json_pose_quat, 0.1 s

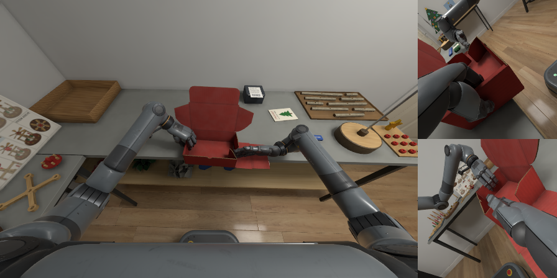R 395 -186 848, -81 55 -18, 58 80 -17, 28, tips 59 103 74, 33 142 97, 6 153 101, -22 145 97. L 514 110 822, -2 -7 -100, 17 98 -7, 3, tips 17 -43 122, 25 -63 125, 6 -63 123, -14 -62 120. Base. Head 0 52. Camera 123 0 1370, 62 0 -78, 0 -100 0
{"right": {"position": [0.395, -0.186, 0.848], "rotation": [0.625, -0.289, -0.712, -0.135], "gripper": 0.028, "thumb": [0.059, 0.103, 0.074], "index": [0.033, 0.142, 0.097], "middle": [0.006, 0.153, 0.101], "ring": [-0.022, 0.145, 0.097]}, "left": {"position": [0.514, 0.110, 0.822], "rotation": [0.009, -0.083, -0.996, 0.035], "gripper": 0.003, "thumb": [0.017, -0.043, 0.122], "index": [0.025, -0.063, 0.125], "middle": [0.006, -0.063, 0.123], "ring": [-0.014, -0.062, 0.120]}, "base": [0.000, 0.000, 0.000], "head": [0.000, 0.899]}

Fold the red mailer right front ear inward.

{"right": {"position": [0.389, -0.227, 0.849], "rotation": [0.625, -0.290, -0.713, -0.134], "thumb": [0.058, 0.103, 0.074], "middle": [0.006, 0.154, 0.101]}, "left": {"position": [0.514, 0.110, 0.811], "rotation": [0.013, -0.084, -0.996, 0.031], "gripper": 0.000, "thumb": [0.021, -0.070, 0.108], "index": [0.023, -0.044, 0.118], "middle": [0.006, -0.058, 0.121], "ring": [-0.014, -0.060, 0.119]}, "head": [-0.001, 0.897]}
